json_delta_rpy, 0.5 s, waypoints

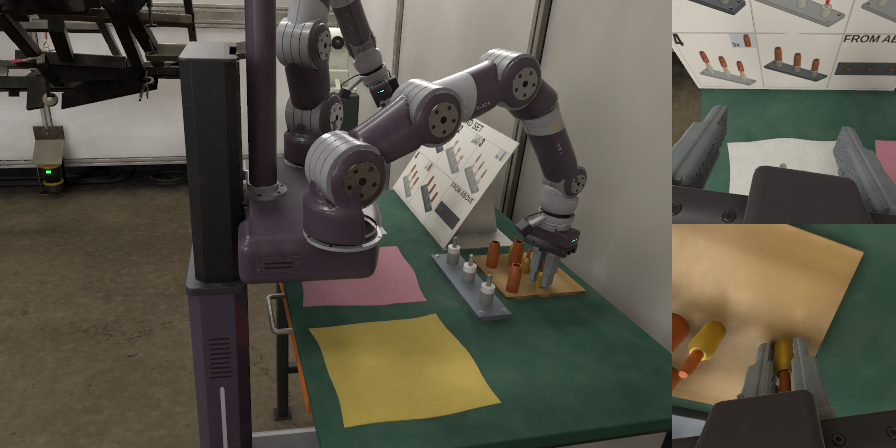R 522 -57 850, -1 0 -100, 50 -87 0, 17. L 295 367 1076, 47 3 -88, -12 -99 -9, 94. Base. Camera -97 -981 1414, 17 90 -41, 99 -16 4

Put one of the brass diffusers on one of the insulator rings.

{"right": {"position": {"x": -0.2, "y": -0.2, "z": 44.8}, "rotation": {"roll": 0.2, "pitch": -0.3, "yaw": -0.5}, "grip": 0.13}, "left": {"position": {"x": -0.1, "y": 0.5, "z": -0.7}}}
